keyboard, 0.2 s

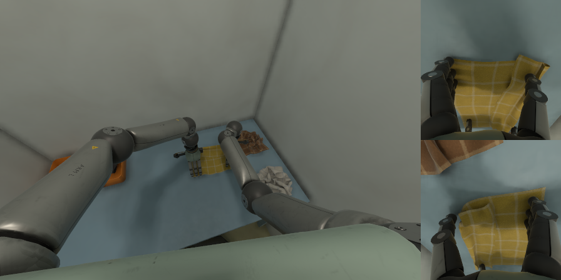R 106 768 502, -3 100 6, 15 6 -99, 126, tips 0 -75 145, 23 74 147, 0 73 147, -23 74 146. L -91 769 442, 0 100 5, -20 -5 98, 126, tips 0 75 145, 23 -73 147, 0 -73 147, -23 -73 147. Base. Head -7 52. Camera 1590, 0 79 62, 100 0 0

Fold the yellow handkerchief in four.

R> d3 s17 q1 L> d2 s14 e1
